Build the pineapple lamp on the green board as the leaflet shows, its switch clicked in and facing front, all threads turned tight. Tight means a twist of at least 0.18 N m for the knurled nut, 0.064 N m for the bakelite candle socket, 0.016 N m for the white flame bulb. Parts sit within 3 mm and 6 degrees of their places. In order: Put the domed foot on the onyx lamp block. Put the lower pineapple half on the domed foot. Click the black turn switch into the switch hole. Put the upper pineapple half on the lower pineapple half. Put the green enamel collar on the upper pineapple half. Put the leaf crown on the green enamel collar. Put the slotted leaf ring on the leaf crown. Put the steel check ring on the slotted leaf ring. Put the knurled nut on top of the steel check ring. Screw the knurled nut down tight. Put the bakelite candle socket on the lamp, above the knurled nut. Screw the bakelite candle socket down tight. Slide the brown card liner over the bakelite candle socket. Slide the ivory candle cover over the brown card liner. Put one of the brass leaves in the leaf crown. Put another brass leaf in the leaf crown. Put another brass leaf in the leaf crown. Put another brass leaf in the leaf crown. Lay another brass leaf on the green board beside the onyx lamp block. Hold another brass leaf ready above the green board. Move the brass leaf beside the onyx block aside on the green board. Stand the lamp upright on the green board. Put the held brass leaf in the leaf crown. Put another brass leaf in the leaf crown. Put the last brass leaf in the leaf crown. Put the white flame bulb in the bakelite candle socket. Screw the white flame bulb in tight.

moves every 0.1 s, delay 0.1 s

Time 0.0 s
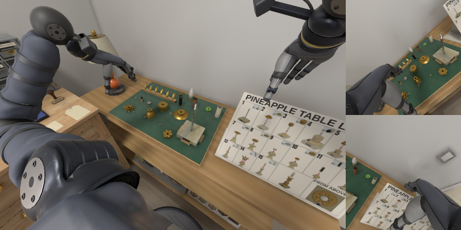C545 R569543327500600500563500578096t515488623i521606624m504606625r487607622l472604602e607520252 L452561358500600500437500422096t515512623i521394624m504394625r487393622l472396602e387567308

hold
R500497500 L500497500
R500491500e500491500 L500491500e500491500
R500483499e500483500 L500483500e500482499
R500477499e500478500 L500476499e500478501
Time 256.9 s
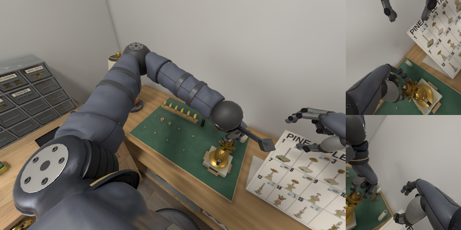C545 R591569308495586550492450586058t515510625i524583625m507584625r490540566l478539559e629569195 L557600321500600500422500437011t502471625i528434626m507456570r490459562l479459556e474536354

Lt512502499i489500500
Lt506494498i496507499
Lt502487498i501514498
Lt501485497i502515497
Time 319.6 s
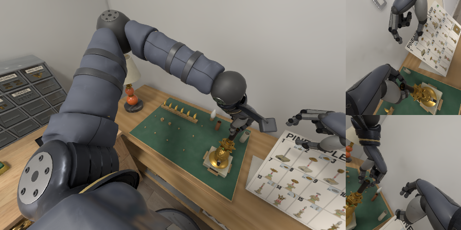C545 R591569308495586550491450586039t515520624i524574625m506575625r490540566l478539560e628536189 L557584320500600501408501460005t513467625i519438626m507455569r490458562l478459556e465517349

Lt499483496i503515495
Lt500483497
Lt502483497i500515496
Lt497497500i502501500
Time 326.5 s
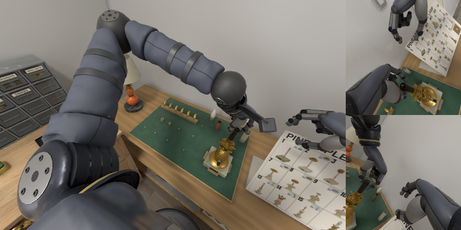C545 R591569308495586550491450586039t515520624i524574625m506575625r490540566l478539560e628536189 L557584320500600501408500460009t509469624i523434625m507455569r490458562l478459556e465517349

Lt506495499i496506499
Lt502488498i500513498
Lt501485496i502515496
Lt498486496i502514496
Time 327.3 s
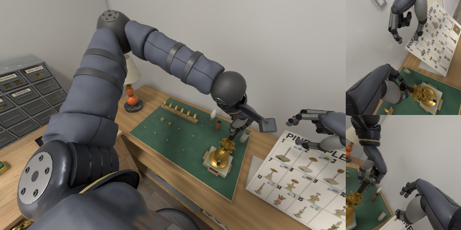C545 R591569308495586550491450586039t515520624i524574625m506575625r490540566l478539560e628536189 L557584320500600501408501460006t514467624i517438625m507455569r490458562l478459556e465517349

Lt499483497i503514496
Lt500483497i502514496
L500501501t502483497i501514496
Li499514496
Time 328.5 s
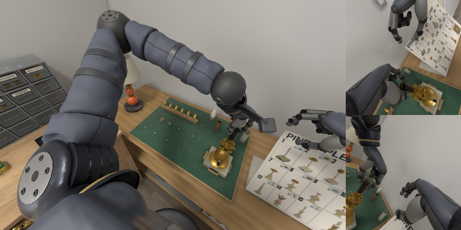C545 R591569308495586550491450586039t515520624i524574625m506575625r490540566l478539560e628536189 L557584320500600501408501460011t512471624i520434625m507455569r490458562l478459556e465517349

Lt503490498i498510498
Lt501484497i501515497
Lt497486497i502514497
hold
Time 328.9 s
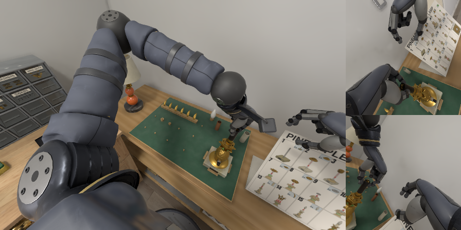C545 R591569308495586550491450586039t515520624i524574625m506575625r490540566l478539560e628536189 L557584320500600501408501460006t517467624i515437625m507455569r490458562l478459556e465517349

Lt497487496i503514496
Lt498486496i504514496
Lt498485496i504514495
Lt498484496i504514495
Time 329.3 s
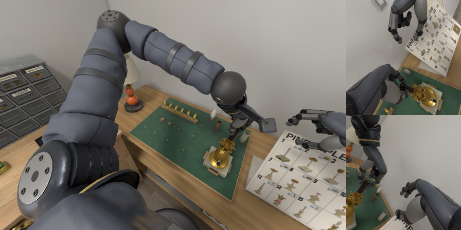C545 R591569308495586550491450586039t515520624i524574625m506575625r490540566l478539560e628536189 L557584320500600501408501460005t513467624i518438626m507455569r490458562l478459556e465517349

Lt499483497i502515496
Lt501483497i502514496
Lt503483497i500514496
Lt497497500i503501500
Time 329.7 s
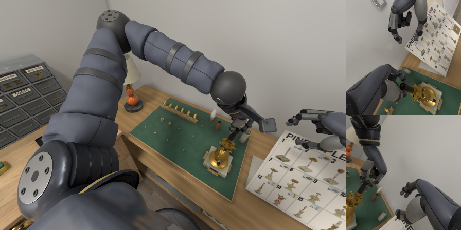C545 R591569308495586550491450586039t515520624i524574625m506575625r490540566l478539560e628536189 L557584320500600501408501460001t506464625i525442625m507455569r490458562l478459556e465517349

Lt496500499i503498500
Lt496501499i504497500
Lt499502500i501496500
Lt505506500i496493500
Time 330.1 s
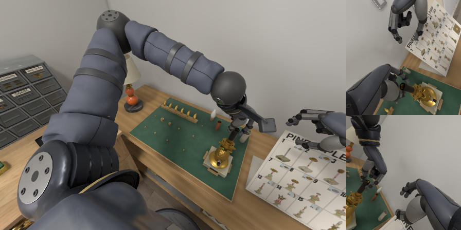C545 R591569308495586550491450586039t515520624i524574625m506575625r490540566l478539560e628536189 L557584320500600501409500460001t501464624i529441625m507455569r490458562l478459556e465517349

Lt511507500i489493500
Lt514506500i487495500
Lt510501500i491500500
Lt505493499i497507499
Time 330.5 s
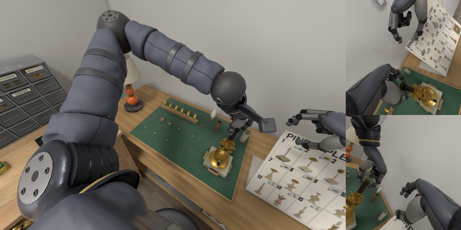C545 R591569308495586550491450586039t515520624i524574625m506575625r490540566l478539560e628536189 L557584320500600501408501460012t514471625i517433625m507455569r490458562l478459556e465517349

Lt502486497i501514497
Lt501485496i502515496
Lt498487496
Lt497487496i502514496
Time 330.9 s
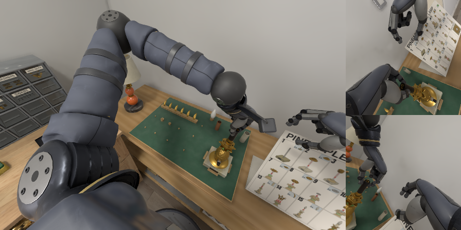C545 R591569308495586550491450586039t515520624i524574625m506575625r490540566l478539560e628536189 L557584320500600501408501460006t517467624i516437625m507455569r490458562l478459556e465517349

Lt497486496i503514496
Lt497485496i504514496
Lt498484496
Lt499483496i503515495
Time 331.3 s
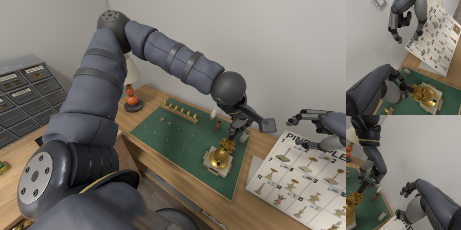C545 R591569308495586550491450586039t515520624i524574625m506575625r490540566l478539560e628536189 L557584320500600501408501460005t512467624i519438625m507455569r490458562l478459556e465517349

Lt500483497i502515496
Lt501483497
Li499514496
Lt496498500i503500500
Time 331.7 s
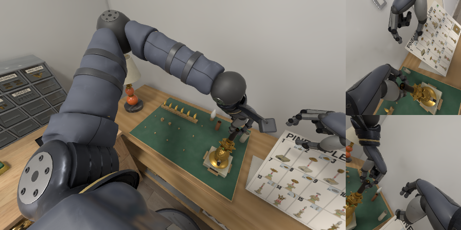C545 R591569308495586550491450586039t515520624i524574625m506575625r490540566l478539560e628536189 L557584320500600501408501460001t506464625i525442626m507455569r490458562l478459556e465517349

Lt495501500i505497500
Lt497502499i503495500
Lt503504499i498494500
Lt510507500i492493500
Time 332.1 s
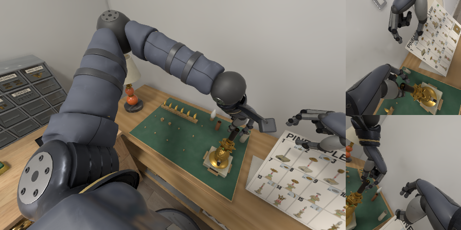C545 R591569308495586550491450586039t515520624i524574625m506575625r490540566l478539560e628536189 L557584320500600501408500460002t501464625i530440625m507455569r490458562l478459556e465517349

Lt514507500i487494500
Lt512503500i489497500
Lt507496499i494504499
Lt502489498i499511498
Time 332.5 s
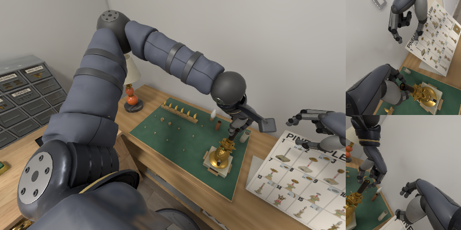C545 R591569308495586550491450586039t515520624i524574625m506575625r490540566l478539560e628536189 L557584320500600501408501460011t516471625i516433626m507455569r490458562l478459556e465517349

Lt501485497i502515497
Lt497486496i502514496
hold
Li503514496
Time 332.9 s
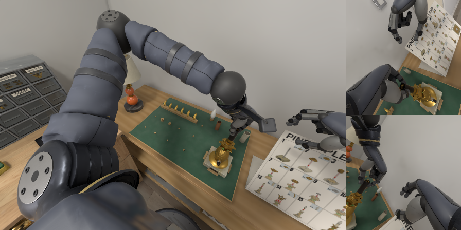C545 R591569308495586550491450586039t515520624i524574625m506575625r490540566l478539560e628536189 L557584320500600501408501460005t516467625i516437625m507455569r490458562l478459556e465517349

Lt497486496i504514496
Lt498485496i505514496
Lt498484496i503515495
Lt500483497i502515496
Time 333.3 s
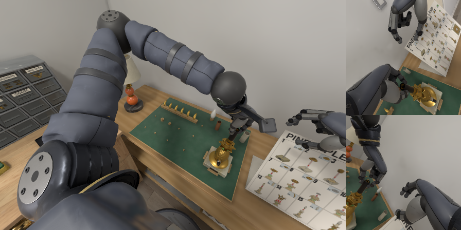C545 R591569308495586550491450586039t515520624i524574625m506575625r490540566l478539560e628536189 L557584320500600501408501460004t511466624i521439626m507455569r490458562l478459556e465517349

Lt501483497
Li500514496
Lt497497499i503501499
Lt495499500i504498500
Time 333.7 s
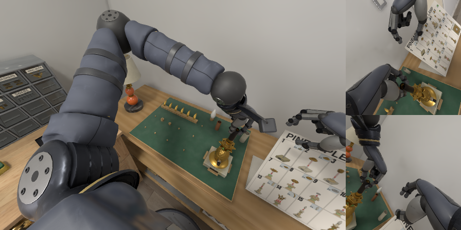C545 R591569308495586550491450586039t515520624i524574625m506575625r490540566l478539560e628536189 L557584320500600501408501460000t505464625i526443626m507455569r490458562l478459556e465517349

Lt495501500i504497500
Lt500503499i501495500
Lt507506499i494493500
Lt513507500i488493500
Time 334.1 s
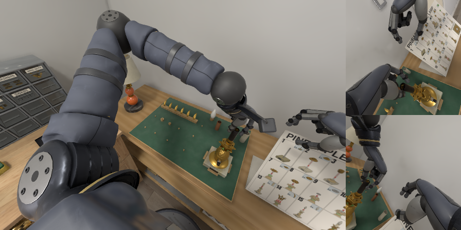C545 R591569308495586550491450586039t515520624i524574625m506575625r490540566l478539560e628536189 L557584320500600501409500460003t502465625i529438625m507455569r490458562l478459556e465517349

Lt513506500i487496500
Lt509500499i492502499
Lt504492498i498509498
Lt501485497i501515497
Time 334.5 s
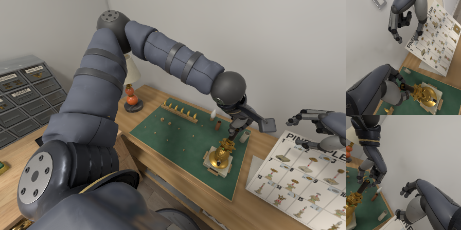C545 R591569308495586550491450586039t515520624i524574625m506575625r490540566l478539560e628536189 L557584320500600501408500460010t516470624i515435625m507455569r490458562l478459556e465517349

Lt498486497i502515497
hold
Lt497487496i503514496
Lt498486496i504514495
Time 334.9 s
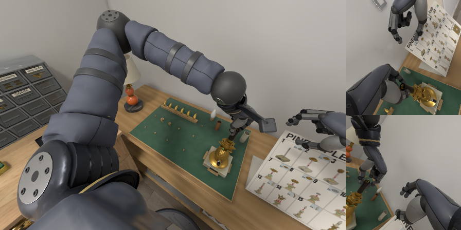C545 R591569308495586550491450586039t515520624i524574625m506575625r490540566l478539560e628536189 L557584320500600501408501460006t515467624i515438626m507455569r490458562l478459556e465517349

Lt497485496i504514495
Lt498484496i504514495
Lt499483497i503514496
Lt501483497i502514496
